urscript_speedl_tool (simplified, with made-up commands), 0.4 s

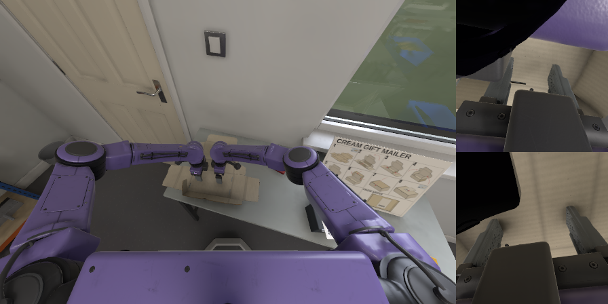R -36 751 383, 0 100 0, 18 0 98, 94. L -141 727 365, 0 100 1, -18 1 -98, 52. Base. Head 0 55. Camera 767, 0 82 57, 100 0 0

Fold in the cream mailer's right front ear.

right: speedl(in_tool([-0.071, -0.098, -0.142, 0.01, 0.00, 0.00]), a=5)
right: rq_move(234)
left: speedl(in_tool([-0.001, 0.014, 0.057, 0.01, -0.01, 0.00]), a=5)
left: rq_move(48)
set_base([0.000, 0.000, 0.000])
set_head([0.00, 0.00])
